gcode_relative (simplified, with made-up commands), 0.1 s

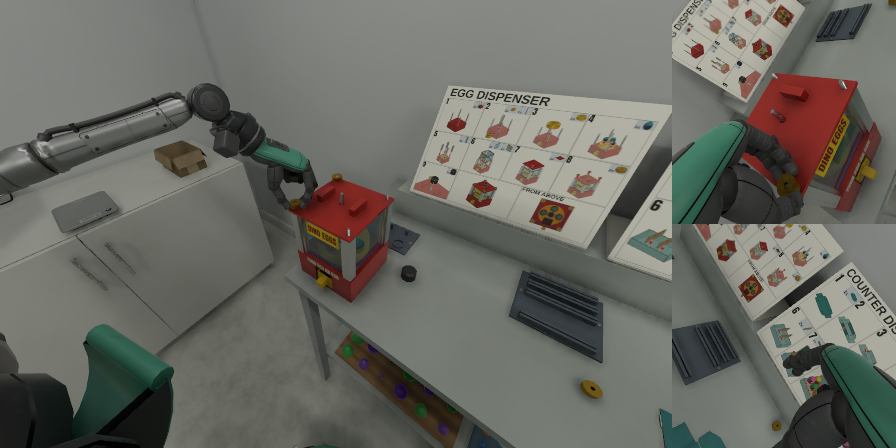R 459 -440 1087, -1 1 -100, 96 26 -1, 96, tips 15 -12 123, 24 106 124, 6 106 126, -10 41 66, -22 39 60. L 464 299 1026, -1 4 -100, -69 72 3, 17, tips 17 -30 124, 24 -61 125, 6 -64 125, -10 -41 60, -21 -40 54. Base. Head 25 34. Camera 132 37 1311, 68 35 -65, 42 -91 -5

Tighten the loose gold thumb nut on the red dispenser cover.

T1 G91 G1 X0.0 Y0.0 Z0.0 A0.0 B0.0 C0.0 S95.6
T2 G91 G1 X0.0 Y-0.8 Z0.1 A-0.2 B0.6 C-11.0 S2.1
